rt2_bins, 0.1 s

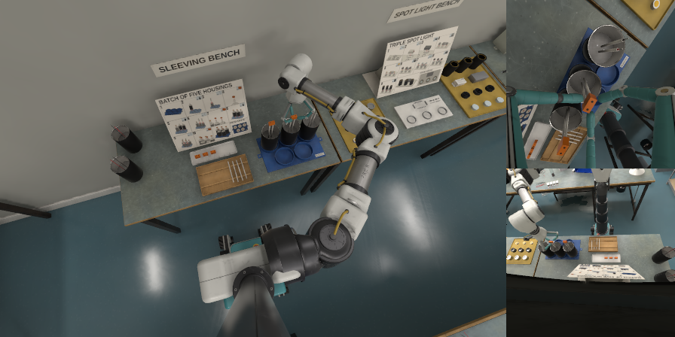R 580 -354 203, -18 -4 -98, -98 -3 18, 30, tips 0 -21 168, 18 11 168, -19 11 168. Base. Camera 36 -24 1159, 35 -8 -93, -24 -97 0

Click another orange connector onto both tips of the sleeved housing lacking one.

0 127 135 137 128 127 128 209 128 128 128 128 128 128 128 128 128 128 128 128
